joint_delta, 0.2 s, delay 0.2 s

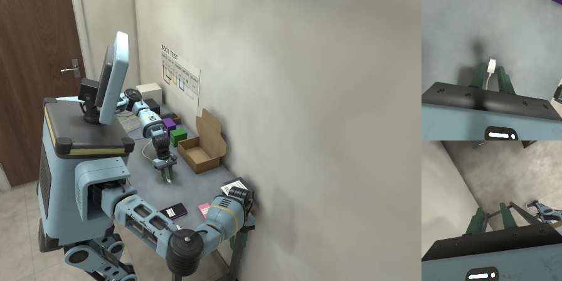R joints 97 74 -87 102 75 -95 134, 421 -501 966, -7 -26 -96, -96 27 0, 36. L joints 101 32 -111 115 75 -50 0, 382 50 870, 2 -35 -94, -100 -6 0, 28. Torso joints 477. Base. Camera -75 -969 1907, 47 67 -57, 85 -52 7

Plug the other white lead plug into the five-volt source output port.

R499499500499500500500500 L493496494493493507501500
